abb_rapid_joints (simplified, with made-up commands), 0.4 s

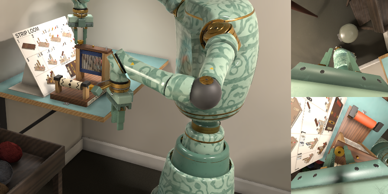R joints -49 137 45 87 140 -84 -44, 546 -322 210, 0 0 -100, -99 -15 0, 28. L joints 65 66 -60 116 116 -116 100, 431 325 124, 0 0 -100, 26 -97 0, 43. Torso joints 290. Base. Camera 568 1489 741, -17 -90 -40, -98 16 7
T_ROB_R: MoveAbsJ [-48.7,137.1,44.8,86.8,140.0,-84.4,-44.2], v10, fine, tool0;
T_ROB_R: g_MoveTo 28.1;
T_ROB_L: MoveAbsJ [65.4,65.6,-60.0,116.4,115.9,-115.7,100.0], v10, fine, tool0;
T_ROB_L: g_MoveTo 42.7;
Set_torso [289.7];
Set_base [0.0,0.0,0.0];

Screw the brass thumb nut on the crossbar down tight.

T_ROB_R: MoveAbsJ [-46.8,138.3,41.7,87.0,141.2,-82.2,2.7], v40, fine, tool0;
T_ROB_R: g_MoveTo 22.0;
T_ROB_L: MoveAbsJ [65.6,65.7,-59.9,116.5,116.2,-115.9,100.1], v10, fine, tool0;
Set_torso [288.4];
Set_base [0.0,-0.2,0.0];
